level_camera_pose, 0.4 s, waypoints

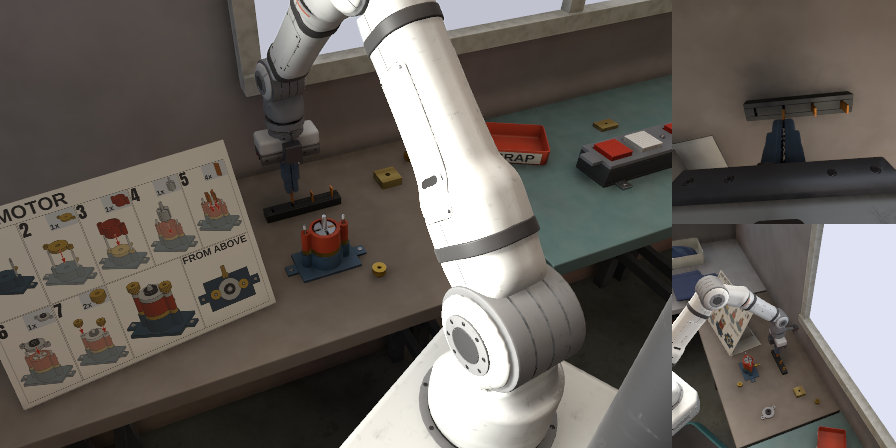R -103 625 851, 0 100 0, 93 0 36, 2. Camera 698, -2 65 76, 100 3 0
R474656463500600500593500536002

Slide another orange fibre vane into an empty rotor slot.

R487635436500600500593500537003
